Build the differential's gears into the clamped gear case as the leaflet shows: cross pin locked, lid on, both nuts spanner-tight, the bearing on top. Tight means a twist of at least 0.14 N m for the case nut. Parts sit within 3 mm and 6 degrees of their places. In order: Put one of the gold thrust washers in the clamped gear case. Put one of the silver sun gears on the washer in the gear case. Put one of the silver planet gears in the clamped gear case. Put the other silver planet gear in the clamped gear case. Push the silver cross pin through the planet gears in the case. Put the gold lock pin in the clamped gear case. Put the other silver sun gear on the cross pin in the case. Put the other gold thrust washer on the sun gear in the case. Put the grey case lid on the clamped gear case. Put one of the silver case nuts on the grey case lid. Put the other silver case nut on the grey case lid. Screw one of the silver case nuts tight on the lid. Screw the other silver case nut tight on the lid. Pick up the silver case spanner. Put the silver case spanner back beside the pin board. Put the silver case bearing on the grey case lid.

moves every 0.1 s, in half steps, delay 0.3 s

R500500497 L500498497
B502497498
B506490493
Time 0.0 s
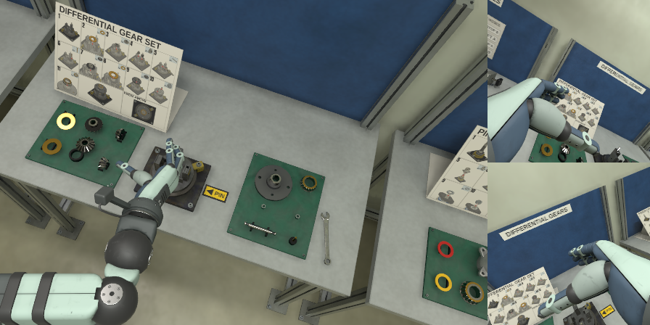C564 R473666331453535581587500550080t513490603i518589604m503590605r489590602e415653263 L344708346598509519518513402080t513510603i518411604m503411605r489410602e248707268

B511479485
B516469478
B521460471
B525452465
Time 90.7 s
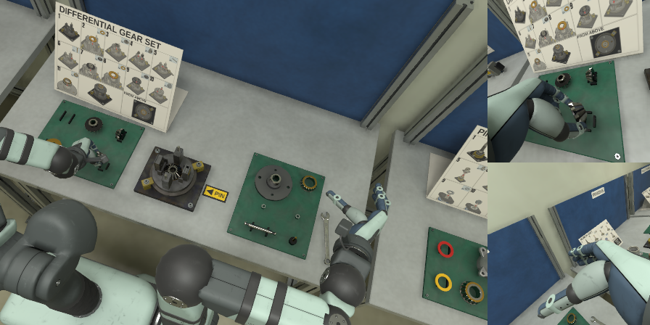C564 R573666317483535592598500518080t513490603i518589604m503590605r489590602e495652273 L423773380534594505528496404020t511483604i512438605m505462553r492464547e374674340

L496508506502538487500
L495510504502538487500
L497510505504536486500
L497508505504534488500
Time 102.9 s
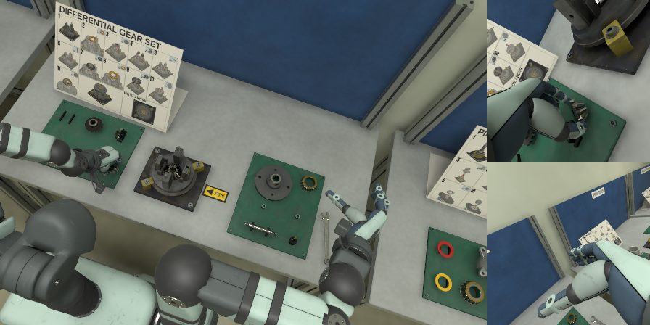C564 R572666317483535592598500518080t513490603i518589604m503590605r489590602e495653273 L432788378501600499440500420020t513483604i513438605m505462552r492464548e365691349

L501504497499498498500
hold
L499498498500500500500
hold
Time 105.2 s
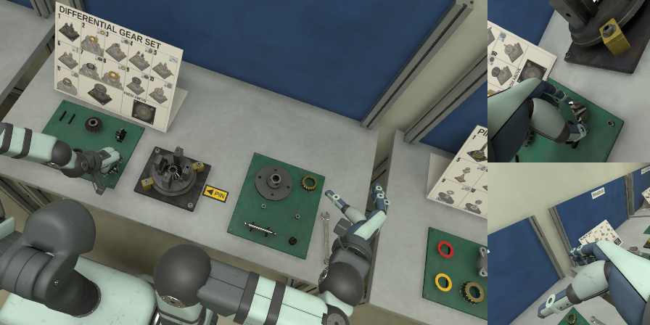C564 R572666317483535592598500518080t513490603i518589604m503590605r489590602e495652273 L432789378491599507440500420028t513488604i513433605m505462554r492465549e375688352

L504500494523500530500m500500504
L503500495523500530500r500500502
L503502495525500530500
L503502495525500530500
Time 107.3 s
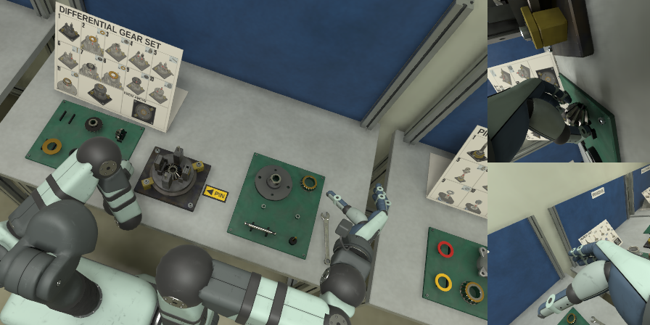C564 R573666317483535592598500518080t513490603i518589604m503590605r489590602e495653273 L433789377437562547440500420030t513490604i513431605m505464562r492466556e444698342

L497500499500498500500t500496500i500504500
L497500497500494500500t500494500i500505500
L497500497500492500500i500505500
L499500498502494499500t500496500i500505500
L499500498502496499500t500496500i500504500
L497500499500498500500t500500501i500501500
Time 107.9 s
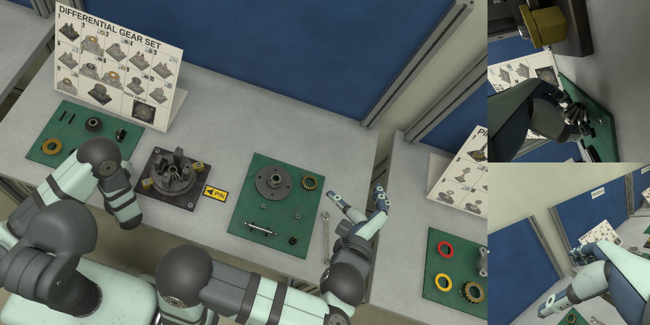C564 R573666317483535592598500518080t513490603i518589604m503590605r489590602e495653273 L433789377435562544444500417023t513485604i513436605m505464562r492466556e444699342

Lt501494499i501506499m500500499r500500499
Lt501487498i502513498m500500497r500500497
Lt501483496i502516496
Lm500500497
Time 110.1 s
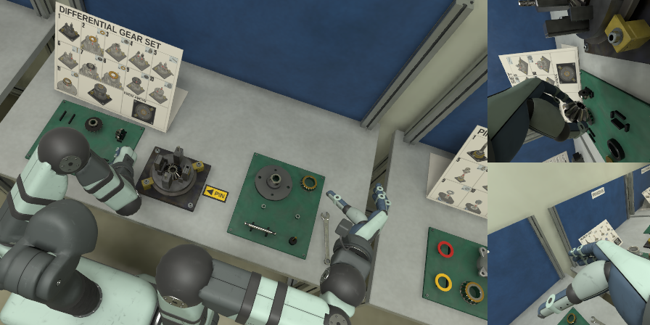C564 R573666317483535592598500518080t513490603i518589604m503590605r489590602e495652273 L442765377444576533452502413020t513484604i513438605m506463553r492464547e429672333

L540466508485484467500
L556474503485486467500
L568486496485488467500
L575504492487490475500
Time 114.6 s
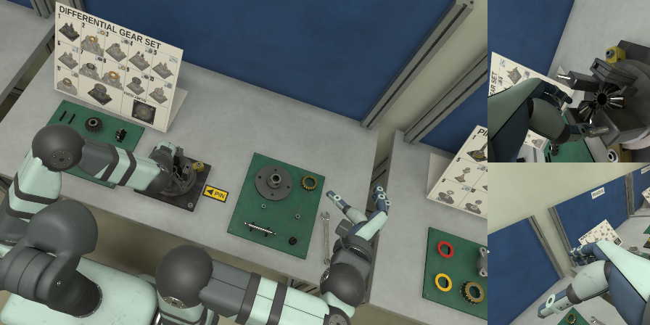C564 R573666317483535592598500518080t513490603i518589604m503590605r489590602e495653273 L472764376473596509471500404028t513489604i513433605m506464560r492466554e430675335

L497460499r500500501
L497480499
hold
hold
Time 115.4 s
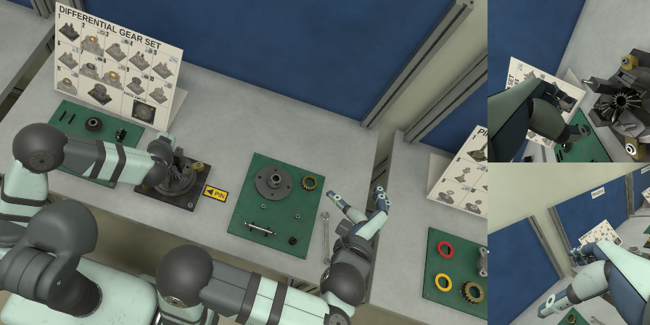C564 R573666317483535592598500518080t513490603i518589604m503590605r489590602e495653273 L472754376473596509470500404028t513489604i513433605m505464562r492466555e425670332

L430498555493500479500
L423504559492500477500
L423510561492500475500
L427524560492500475500e387540542
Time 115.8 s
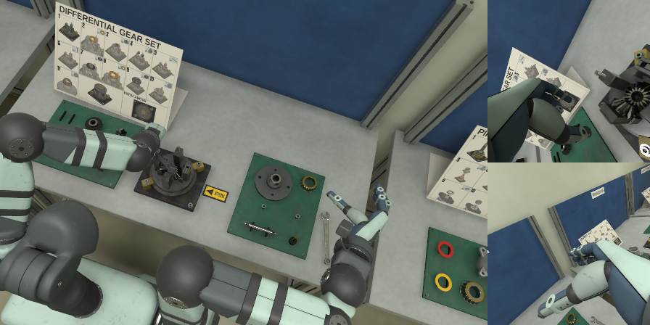C564 R573666317483535592598500518080t513490603i518589604m503590605r489590602e495653273 L462754385484599505470500404032t513492604i513430605m505464562r492466555e410669338

L430538557492502477500e397552538
L432550554493502479500e408558533
L435554551496500480500e420560525
L445560544496500482500
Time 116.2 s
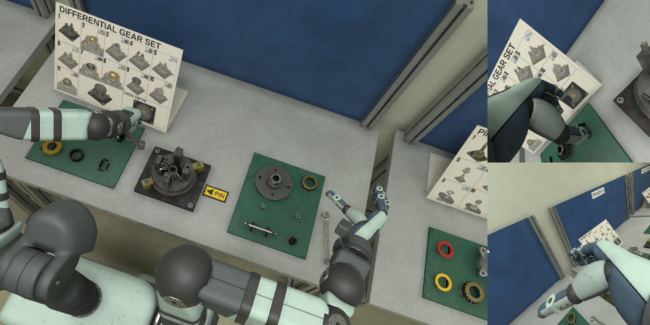C564 R573666317483535592598500518080t513490603i518589604m503590605r489590602e495652273 L447759398501600499470499405032t513492604i513430605m505464562r492466555e386676346

L454566534495500485500
L466558526496500489500
L478544516
L489524506501500497500
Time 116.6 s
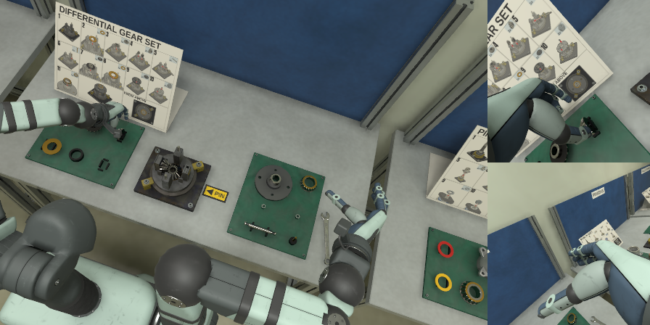C564 R572666317483535592598500518080t513490603i518589604m503590605r489590602e495653273 L436772407514599495469499405032t513492604i513430605m505464562r492466555e372689351

hold
hold
hold
hold
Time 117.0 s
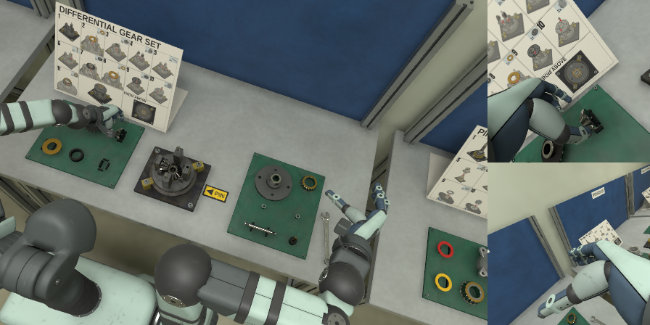C564 R573666317483535592598500518080t513490603i518589604m503590605r489590602e495653273 L432778410517598495469500405032t513492604i513430605m505464562r492466555e369693353

hold
L502498499
L504496499
hold
hold
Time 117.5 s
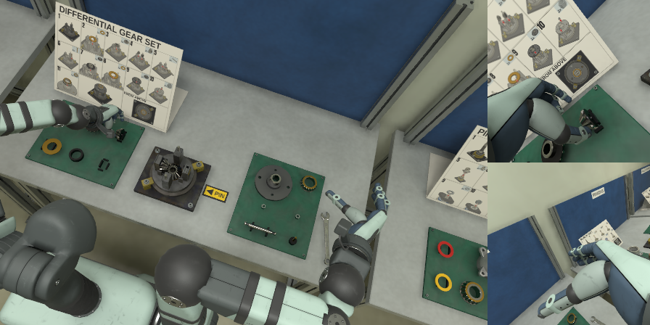C564 R573666317483535592598500518080t513490603i518589604m503590605r489590602e495653273 L433778410517598495469500405032t513492604i513430605m505464562r492466555e369693353

hold
L500516494503500497500
L500532494507500496500
L498538494508500497500
L501530496
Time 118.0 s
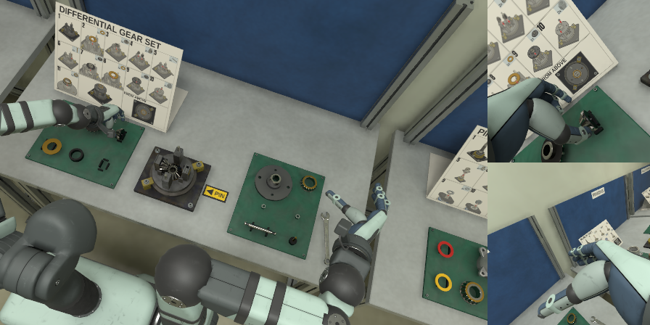C564 R573666317483535592598500518080t513490603i518589604m503590605r489590602e495653273 L433779410518598496469501405032t513492604i513430605m505464562r492466555e369694353

L501526496502500499500
L501522497
L499514498
hold
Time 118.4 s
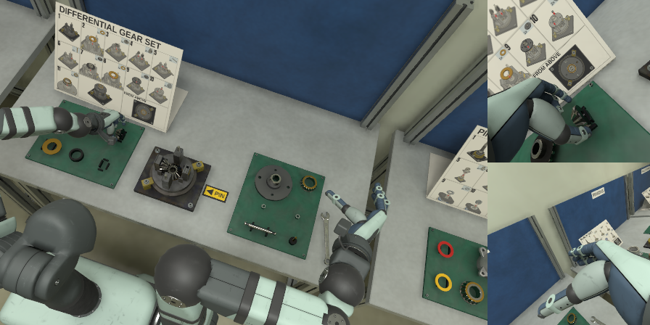C564 R572666317483535592598500518080t513490603i518589604m503590605r489590602e495653273 L433786409519598499469505405032t513492604i513430605m505464562r492466555e369698355

hold
hold
Lt500495500i500503500
Lt500494500i500505500
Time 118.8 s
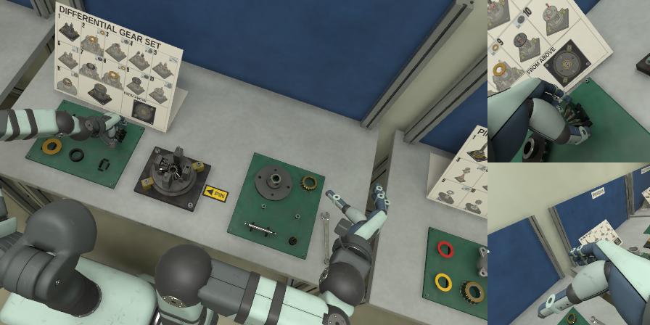C564 R573666317483535592598500518080t513490603i518589604m503590605r489590602e495653273 L433788409519598499470505405032t513492604i513430605m505464562r492466555e370699355

hold
Lt500495500i500505500
Li500505500
Lt499496500i500505500
Lt499499500i500503500
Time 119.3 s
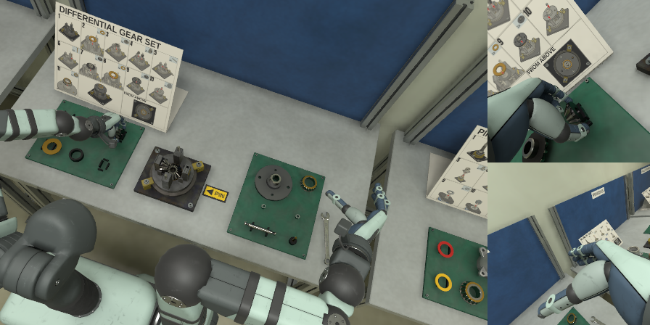C564 R573666317483535592598500518080t513490603i518589604m503590605r489590602e495653273 L433788409519598499470505405024t513486604i513435605m505464562r492466555e370699355

Lt500492499i501508498m500500499r500500499
Lt501486497i502515496m500500497r500500497
Lt502483496i502516496
Lt502482496i502516496m500500497
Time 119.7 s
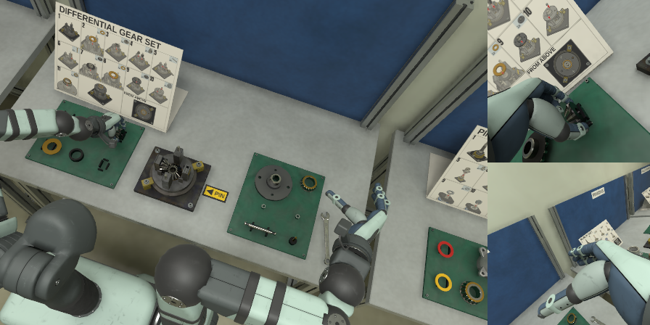C564 R573666317483535592598500518080t513490603i518589604m503590605r489590602e495653273 L433788409519598499470505405022t513485604i513437606m506464562r492466555e370699355

Lm500500497r500500498
Lr500500498
Lm500500497r500500498
hold
L499494498m500500497r500500498
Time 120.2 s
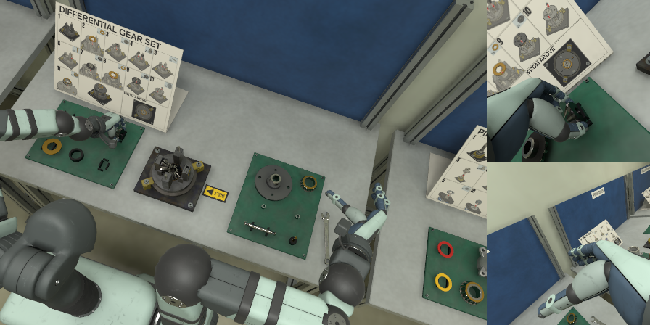C564 R573666317483535592598500518080t513490603i518589604m503590605r489590602e495653273 L433788409519598499470505405020t513484604i513439605m506464557r492466551e370699355

L499486498
L499480498
L501478497m500499499r500499498
L501478497
L503476497
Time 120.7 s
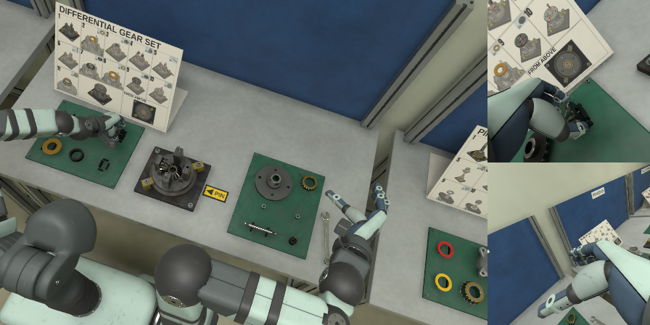C564 R573666317483535592598500518080t513490603i518589604m503590605r489590602e495653273 L433787409519598499470505405020t513484604i513439605m506464554r492466549e369698355

L508466493
L515450487r500499499e503476489
L528436478501500502500e511466488
L546428466499500504500
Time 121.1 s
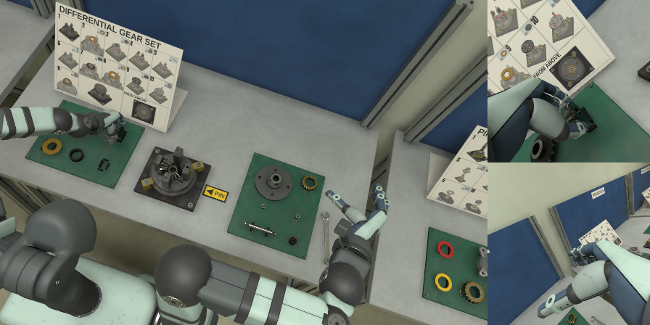C564 R572666317483535592598500518080t513490603i518589604m503590605r489590602e495653273 L434781409519598499470505405021t513484604i513439605m506463553r492465547e369695353

L563430454
L575440446499500504500
L582446441499500504500
L581448439499500504500
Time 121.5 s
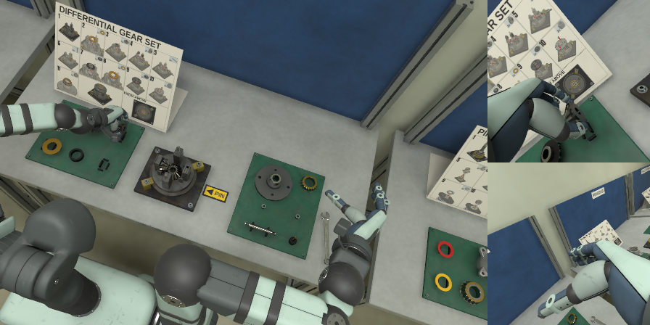C564 R572666317483535592598500518080t513490603i518589604m503590605r489590602e495652273 L443767402517598499470504405021t513484604i513439605m506463553r492464546e374686350

L581452439499500504500
L582460437497500505500
L584474436497500505500
L588488435499500504500e590488481
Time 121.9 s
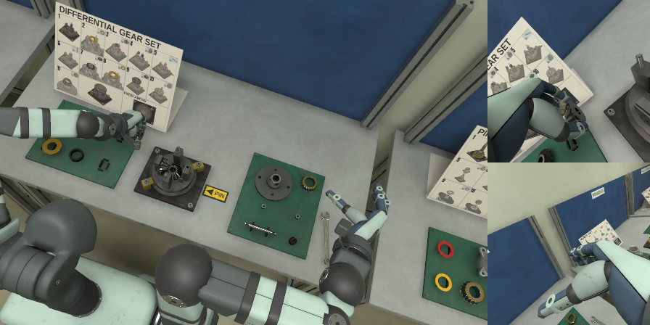C564 R573666317483535592598500518080t513490603i518589604m503590605r489590602e495652273 L458758392514599498469503405021t513484604i513439605m506463553r492464546e390675346

L583500439499500504500
L574510444499500504500
L554520459
L525532479
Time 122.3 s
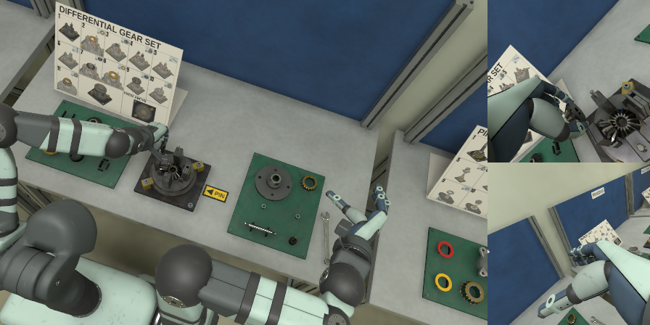C564 R573666317483535592598500518080t513490603i518589604m503590605r489590602e495653273 L477754378511599497469501405021t513484604i513439605m506463553r492464546e409672342

L503530495t503482496
hold
L496502499
hold
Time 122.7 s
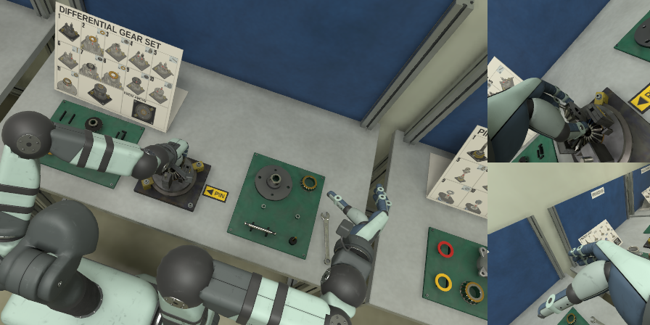C564 R573666317483535592598500518080t513490603i518589604m503590605r489590602e495653273 L486760372509600497470500405021t513484604i513439605m506463553r492464546e419674341

hold
hold
hold
L494498500
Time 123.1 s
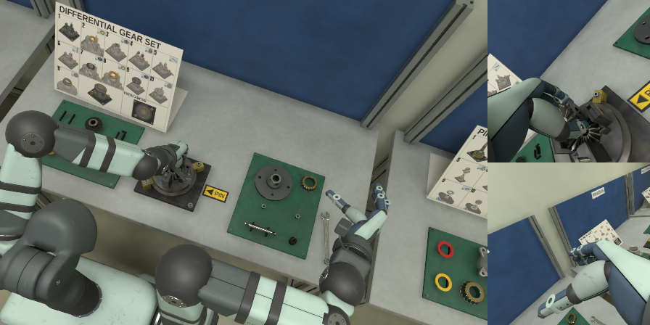C564 R573666317483535592598500518080t513490603i518589604m503590605r489590602e495653273 L486760372509600497470500405021t515484604i513439605m506463553r492464546e419674341

hold
hold
hold
L497502499497500492500
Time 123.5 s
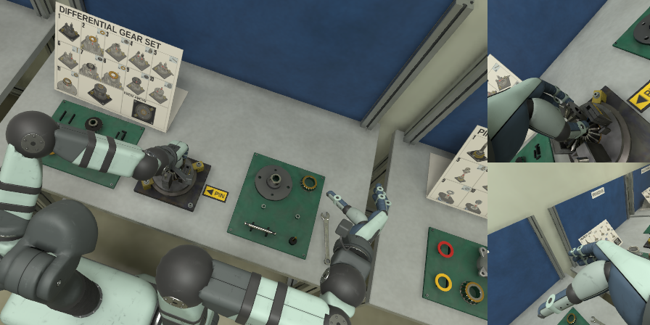C564 R573666317483535592598500518080t513490603i518589604m503590605r489590602e495653273 L486760372509600497469500405020t515484604i513439605m506463553r492464546e418674341

L496508499495500485500
L492514501495500485500
L492518501496500487500
L496522499
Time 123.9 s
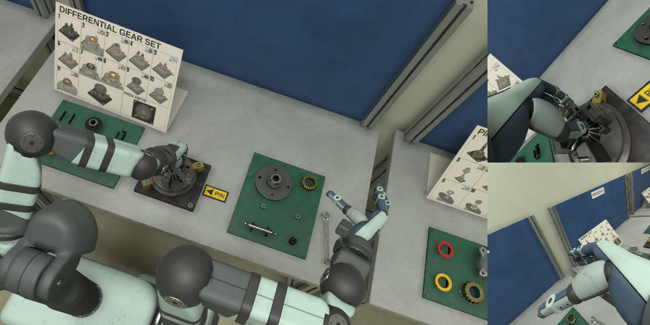C564 R573666317483535592598500518080t513490603i518589604m503590605r489590602e495653273 L486761372513599496469500405020t515484604i513439605m506463553r492464546e416675343

L499524498t500482496i501516497
L501526496
L501524497
L499522498
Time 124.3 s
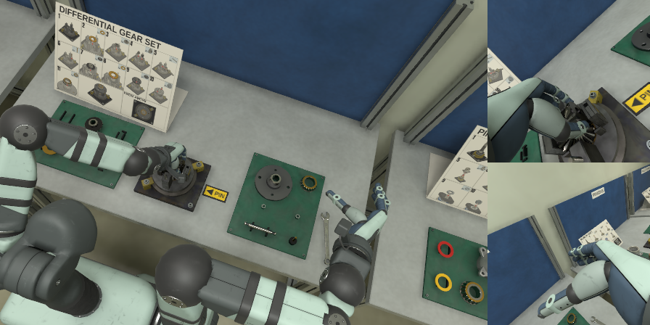C564 R573666317483535592598500518080t513490603i518589604m503590605r489590602e495653273 L485766372520598493469500405020t515484604i513438605m506463553r492464546e414678346

L497518499
L497514499
L497512499
L499508498
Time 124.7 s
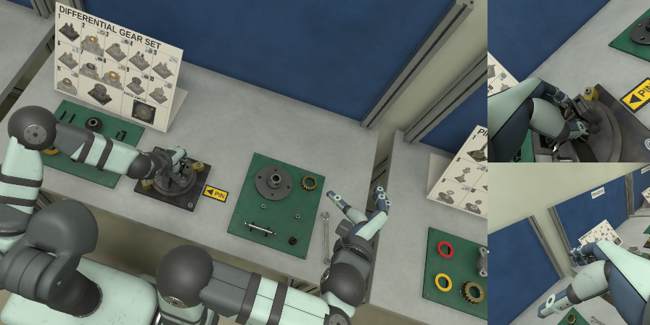C564 R573666317483535592598500518080t513490603i518589604m503590605r489590602e495653273 L486771372520598493469500405020t514483604i512438605m506463553r492464546e416681348

hold
hold
hold
L497506497t500491499i501509499
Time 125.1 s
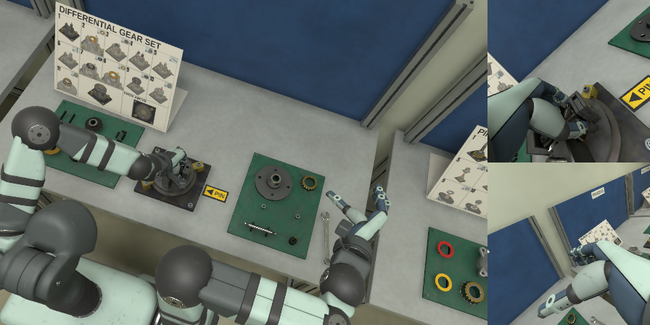C564 R573666317483535592598500518080t513490603i518589604m503590605r489590602e495653273 L486772372521598494470501405020t514483604i512438605m506463553r492464546e417681348

Lt500499500i500500501
Lt500501500i500499500
hold
Lt500500499i500498500
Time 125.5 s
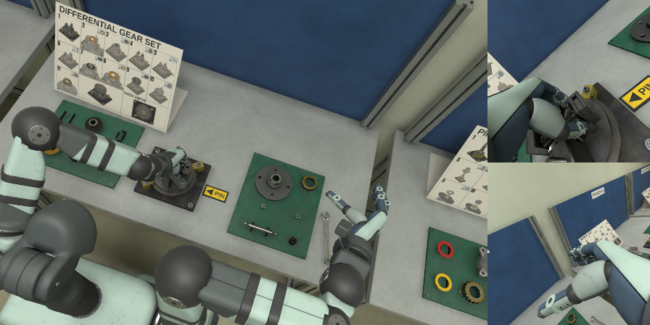C564 R573666317483535592598500518080t513490603i518589604m503590605r489590602e495653273 L486772372521598494470501405021t514484604i512438606m506463553r492464546e417681348

Li500498500
Lt500504500i500493500
Li500492500m500501504r500501504
Lt499503501i500491500m500500505
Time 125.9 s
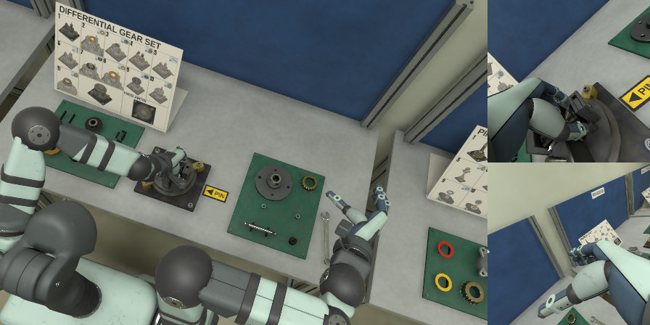C564 R573666317483535592598500518080t513490603i518589604m503590605r489590602e495653273 L486772372521598494470501405023t513486604i512438605m506463553r492464546e417681348

Lm500500506r500501504
L497494499i501498500m500500505r500501505
L497482499t500499500i501502500m500500505
L498472501t500495499i500504500r500501504
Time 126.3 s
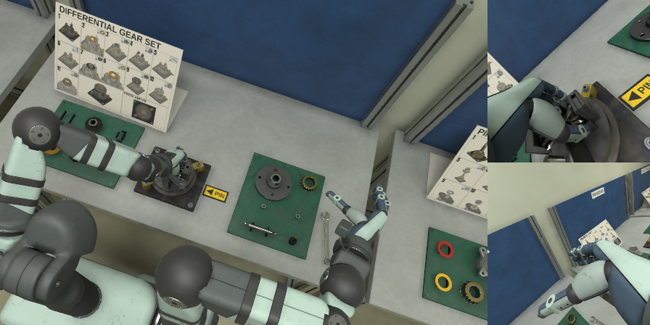C564 R573666317483535592598500518080t513490603i518589604m503590605r489590602e495653273 L486773372520598493469500405031t513490605i512429605m506463557r492465550e417682348

L497468499t500490499i500509500m500499500r500500501
L497458499t501485498i501514499m500500497r500500498
L497444499t500503500i500499500m500500501r500500501e475478489
L497438499
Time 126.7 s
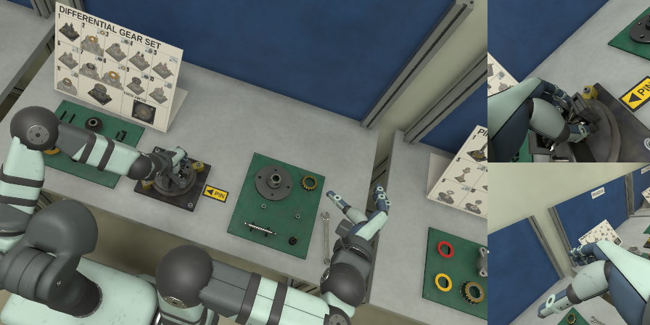C564 R573666317483535592598500518080t513490603i518589604m503590605r489590602e495653273 L486768372520598493469500405024t513486604i513433605m506463562r492466555e416679347

L497442497
L497458497
L497480499t500502500
hold
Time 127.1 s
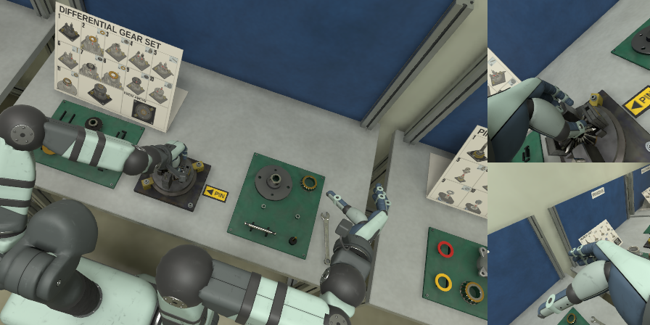C564 R573666317483535592598500518080t513490603i518589604m503590605r489590602e495653273 L486758372520598493469500405024t513486604i513434605m506464562r492466555e411674343

hold
hold
Rm500499500
Ri498500500m500487500r500493501
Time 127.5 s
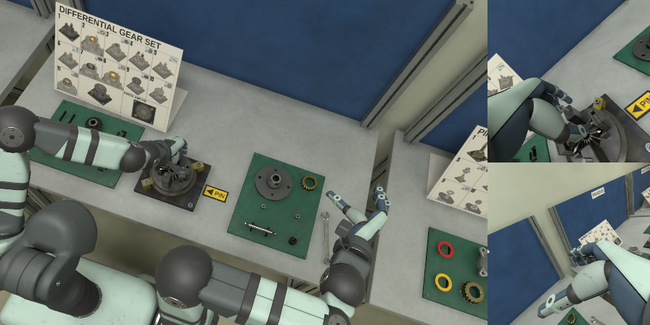C564 R573666317483535592598500518080t513490603i518589604m503590605r489590602e495653273 L486754372520598493469500405028t513488604i513432605m506463563r492466556e410673342

Ri497500500m500460488r500468497
Ri496500500m501453471r501447476
Ri497500500m502463460r502454458
Rm502484468r502476461
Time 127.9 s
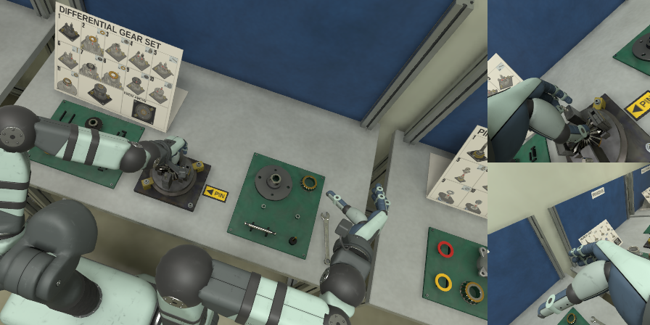C564 R573666317483535592598500518073t513490603i516589604m503563601r489570602e495653273 L486754372520598493469500405028t513489604i513432605m506463563r492466556e410673342

Ri499500500r501494477
hold
Rr500500495
R494508500497498497500t500503501i500497501 L487498500499502496500t500496500i500503500
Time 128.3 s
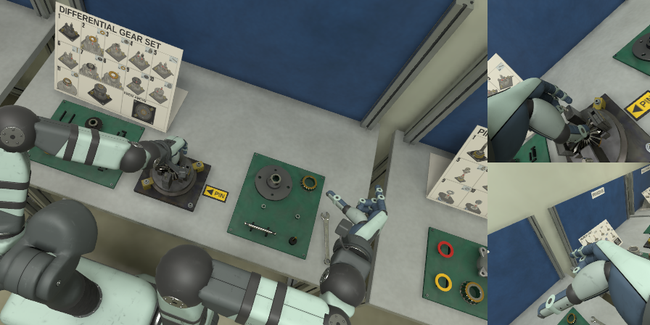C564 R573666317483535592598500518061t513490603i513589604m505537563r492533560e495653273 L486754372520598493469500405028t513489604i513432605m506463563r492466556e410673342

R491528503494492494500t500506501i500494501 L468496504496504489500t500495500i500505500m500500499
R484552509488486489500t500510501i500491501e508500504 L444494510492506482500t501484498i501515498m500500498r500500498
R478572516482482483500t500511500i500490500e507500502 L423494515489506474500t500499500i500501500m499500500r499500500
R475586519477478480500t500511500i500489500e508500506 L408494516488508470500i500498500m500500501r500500501
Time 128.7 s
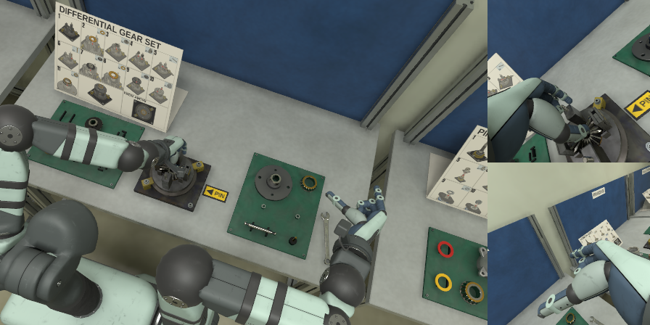C564 R572671318481539590598498522054t513494604i513584605m505537563r492534556e496653274 L482754372525596491468500405022t513485604i513436605m506463562r492466556e405673344

R473590520477478480500t500511500i500489500e513500506 L404494515485510469500m500500501r500500501
R477592518477476480500t500511500i500489500e515502508 L406494514485510469500
R478592516476476478500t500512500i500489500e519504519 L406494514485510467500
R480592515476476478500t500510500i500489500 L408494514487510468500
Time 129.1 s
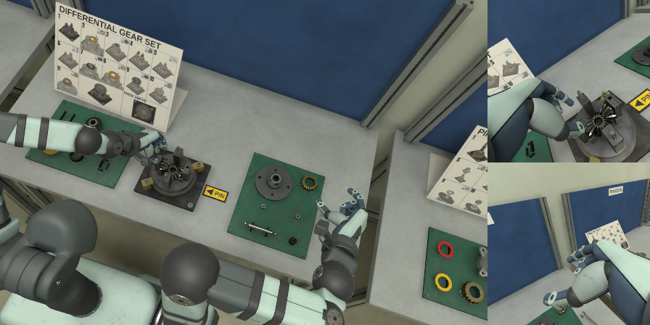C564 R568687321475553581593490535036t513505604i513572605m505537563r492534556e497653274 L467752375541589482462499407021t513484604i513437605m505463562r492466556e375682347

R478592518477478480500t500509500i500490500 L410494515487508468500
R477594520477478480500t500508500i500496500 L420496514489508472500
R478592518477478480500t500503500i500496500e518514534 L438496510491506478500
R480592517477476480500i499500500e518512528 L462498506494504487500
